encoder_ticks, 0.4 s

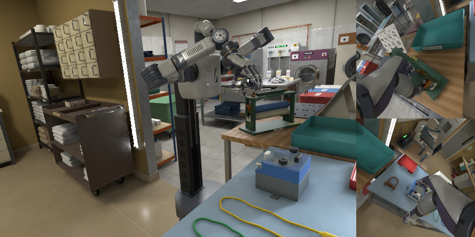R joints 89 72 -64 114 -104 86 -140, 516 -339 325, 0 0 -100, 100 0 0, 96, tips 15 -12 123, 21 106 124, 4 106 125, -13 107 122, -28 104 102. L joints 120 3 -102 118 93 -100 149, 385 -12 238, 0 0 -100, -77 -64 0, 23, tips 15 -18 124, 15 -70 124, 7 -43 74, -10 -40 66, -22 -39 59. Torso joints 730. Base. Camera 912 -1178 444, -66 70 -26, 74 67 -8
3065,2872,1325,3348,867,3021,453,96,15,-12,123,21,106,124,4,106,125,-13,107,122,-28,104,102,3409,2084,885,3395,3111,913,3747,23,15,-18,124,15,-70,124,7,-43,74,-10,-40,66,-22,-39,59,730,0,0,2048

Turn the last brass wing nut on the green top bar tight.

3065,2872,1325,3348,867,3021,453,96,15,-12,123,21,106,124,4,106,125,-13,107,122,-28,104,102,3394,2033,883,3308,3102,910,3715,27,15,-18,124,15,-77,126,7,-43,74,-10,-40,66,-21,-39,59,730,0,0,2048
